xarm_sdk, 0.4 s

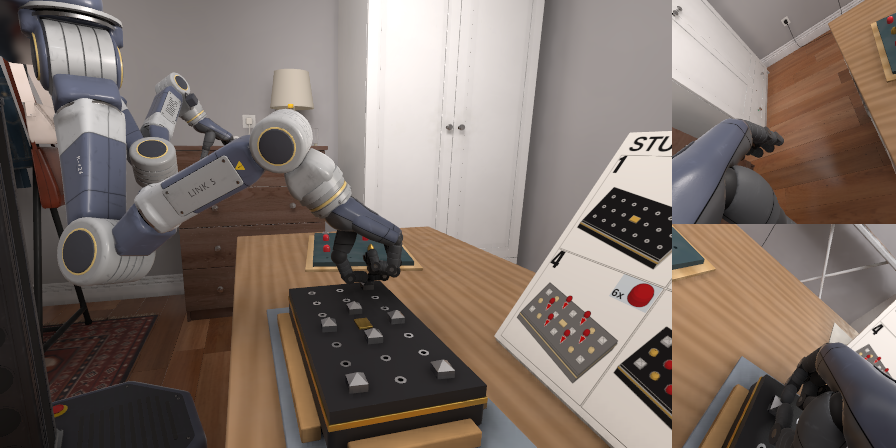R 410 -545 52, 2 -2 -100, 95 -31 3, 0, tips 18 37 102, 20 52 104, 7 43 72, -10 40 64, -21 39 57. L 400 177 194, 1 -2 -100, -100 0 -1, 96, tips 15 12 123, 21 -106 124, 4 -106 125, -13 -107 122, -28 -104 102. Base. Camera 108 -942 248, 51 83 -21, 85 -52 0
right.set_servo_cartesian([410.0, -545.3, 51.7, 178.3, 0.5, 71.8])
right.set_gripper_position(0)
right.move_thumb(17.8, 37.2, 102.1)
right.move_index(19.7, 52.0, 103.7)
right.move_middle(6.7, 43.2, 72.1)
right.move_ring(-10.1, 40.3, 63.8)
right.move_little(-21.4, 39.0, 57.5)
left.set_servo_cartesian([399.9, 177.1, 193.8, -179.7, -0.9, -90.2])
left.set_gripper_position(850)
left.move_thumb(15.1, 12.0, 123.1)
left.move_index(21.1, -105.7, 124.2)
left.move_middle(4.0, -106.2, 125.3)
left.move_ring(-12.5, -106.9, 121.5)
left.move_little(-28.1, -104.4, 102.2)
base.move(0.0, 0.0, 0.0)

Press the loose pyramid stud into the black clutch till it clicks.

right.set_servo_cartesian([411.8, -544.8, 60.2, 180.0, 0.1, 72.0])
right.set_gripper_position(4)
right.move_thumb(17.7, 35.3, 102.8)
right.move_index(19.6, 52.7, 104.4)
right.move_middle(6.7, 43.1, 72.4)
right.move_ring(-10.2, 40.4, 64.2)
right.move_little(-21.2, 39.0, 57.3)
left.set_servo_cartesian([402.7, 173.4, 193.8, -179.8, -0.7, -90.2])
base.move(0.2, -0.2, 0.0)
